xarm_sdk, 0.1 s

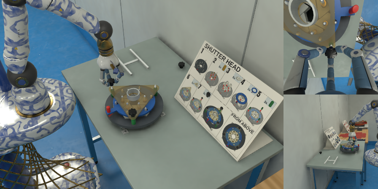R 402 -21 139, 1 0 -100, -93 36 -1, 27, tips 0 -21 146, 19 11 146, -19 10 147. Base. Camera 278 -1025 994, 18 70 -69, 96 -29 -4
arm.set_servo_cartesian([401.8, -20.8, 139.2, -179.5, 0.3, -110.8])
arm.set_gripper_position(164)
arm.move_thumb(0.0, -21.4, 146.1)
arm.move_index(19.5, 11.0, 146.0)
arm.move_middle(-18.6, 10.5, 146.5)
base.move(0.0, 0.0, 0.0)

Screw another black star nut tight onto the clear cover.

arm.set_servo_cartesian([401.5, -21.1, 133.1, -179.3, 0.8, -110.8])
arm.set_gripper_position(76)
arm.move_thumb(0.0, -11.6, 142.1)
arm.move_index(6.5, 3.7, 139.8)
arm.move_middle(-5.2, 2.9, 140.1)
base.move(0.0, -0.1, 0.0)
